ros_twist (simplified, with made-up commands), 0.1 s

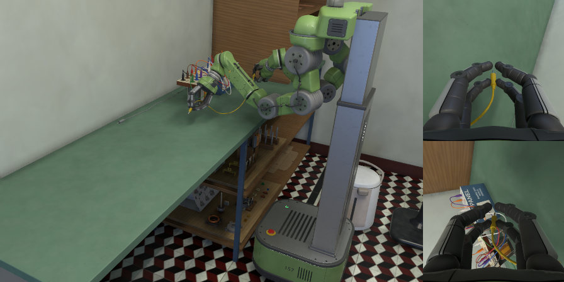R 402 -179 155, 61 -55 -58, -40 42 -82, 3, tips 18 -9 146, 18 10 147, -18 11 147, -18 -11 147. L 527 263 102, 26 64 -72, 68 41 61, 3, tips 18 10 147, 18 -9 146, -18 -11 147, -18 11 147. Base. Camera -301 1682 742, 41 -80 -44, -88 -47 3

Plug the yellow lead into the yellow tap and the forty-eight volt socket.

right_twist: {linear: {x: 0.000, y: 0.005, z: 0.001}, angular: {x: 0.00, y: 0.00, z: 0.00}}
right_gripper: {position: 0.003}
right_thumb: {thumb_x: 0.000, thumb_y: 0.000, thumb_z: 0.000}
right_index: {index_x: 0.000, index_y: 0.000, index_z: 0.000}
right_middle: {middle_x: 0.000, middle_y: -0.009, middle_z: -0.005}
right_ring: {ring_x: 0.000, ring_y: 0.000, ring_z: 0.000}
left_twist: {linear: {x: 0.000, y: 0.000, z: 0.000}, angular: {x: 0.00, y: 0.00, z: 0.00}}
left_gripper: {position: 0.003}
left_thumb: {thumb_x: 0.000, thumb_y: 0.000, thumb_z: 0.000}
left_index: {index_x: 0.000, index_y: 0.000, index_z: 0.000}
left_middle: {middle_x: 0.000, middle_y: 0.000, middle_z: 0.000}
left_ring: {ring_x: 0.000, ring_y: 0.000, ring_z: 0.000}
cmd_vel: {linear: {x: 0.000, y: -0.062}, angular: {z: 0.00}}
